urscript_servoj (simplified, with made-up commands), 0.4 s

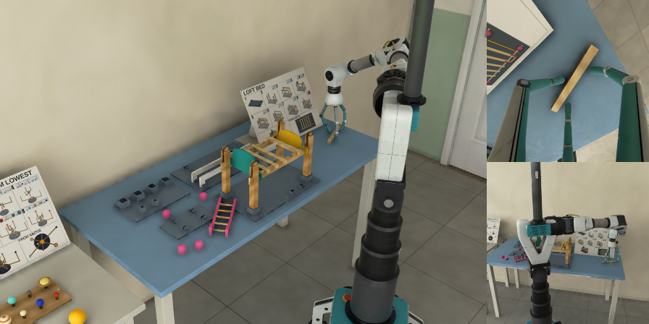R joints 74 96 -110 64 -72 61 -27, 264 -753 13, -5 1 -100, -98 19 5, 75, tips 0 -15 200, 50 29 200, -50 30 200. Torso joints 376. Base. Camera 93 1671 1296, 21 -83 -52, -97 -24 0
servoj([1.2990, 1.6729, -1.9252, 1.1128, -1.2501, 1.0566, -0.4629])
rq_move(146)
set_thumb([0.000, -0.015, 0.200])
set_index([0.050, 0.029, 0.200])
set_middle([-0.050, 0.030, 0.200])
set_torso([0.376])
set_base([0.000, 0.000, 0.0000])

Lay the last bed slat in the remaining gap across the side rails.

servoj([1.2876, 1.6642, -1.9406, 1.1089, -1.2325, 1.0336, -0.4672])
rq_move(145)
set_thumb([0.000, -0.015, 0.199])
set_index([0.050, 0.030, 0.200])
set_base([0.000, 0.000, -0.0001])
